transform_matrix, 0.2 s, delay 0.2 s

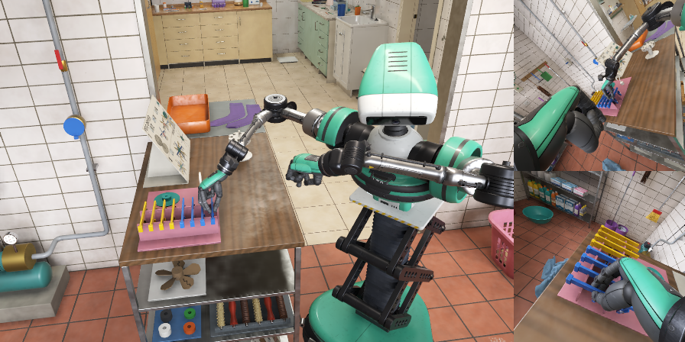R 497 -425 89, 19 24 -95, 78 -63 -1, 2, tips 15 38 124, 24 55 126, 6 55 125, -10 40 59, -21 40 54. L 453 -80 305, 0 -36 -93, -2 93 -36, 0, tips 21 -44 80, 17 -48 124, 6 -44 74, -10 -40 66, -22 -39 60. Base. Camera 1230 525 907, -62 -61 -49, -69 72 -4
right matrix: 0.603 0.775 0.189 0.497 0.737 -0.632 0.242 -0.425 0.307 -0.006 -0.952 0.089; gripper: 0.002; thumb: 0.015 0.038 0.124; index: 0.024 0.055 0.126; middle: 0.006 0.055 0.125; ring: -0.010 0.040 0.059; little: -0.021 0.040 0.054
left matrix: -1.000 -0.018 -0.002 0.453 -0.016 0.933 -0.359 -0.080 0.009 -0.359 -0.933 0.305; gripper: 0.000; thumb: 0.021 -0.044 0.080; index: 0.017 -0.048 0.124; middle: 0.006 -0.044 0.074; ring: -0.010 -0.040 0.066; little: -0.022 -0.039 0.060
base: 0.000 0.000 0.000

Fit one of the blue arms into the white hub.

right matrix: 0.603 0.775 0.190 0.494 0.737 -0.632 0.241 -0.426 0.307 -0.005 -0.952 0.143; gripper: 0.000; thumb: 0.016 0.049 0.121; index: 0.022 0.048 0.123; middle: 0.005 0.051 0.123; ring: -0.010 0.041 0.058; little: -0.021 0.041 0.052
left matrix: -1.000 -0.018 -0.002 0.453 -0.016 0.933 -0.359 -0.080 0.008 -0.359 -0.933 0.305; middle: 0.006 -0.043 0.074
